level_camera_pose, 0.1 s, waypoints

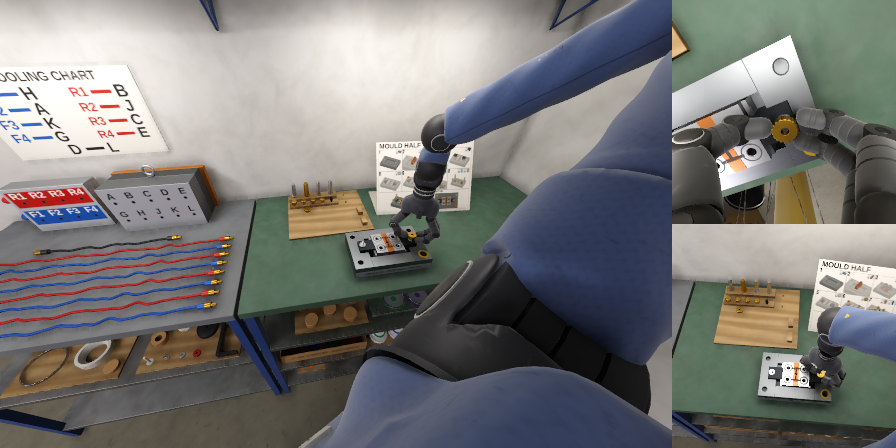R 259 541 563, 1 100 -1, 96 -1 -29, 24, tips 0 -24 159, 15 22 160, -15 22 160. Base. Head -44 40. Camera 608, 0 65 76, 100 0 0
R565635391501600499596499471024t500500500i500500500m500500500 B500500500 E500500

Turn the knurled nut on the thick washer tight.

R565635390501600500595499531024t500500499i500500499m500500499 E504501
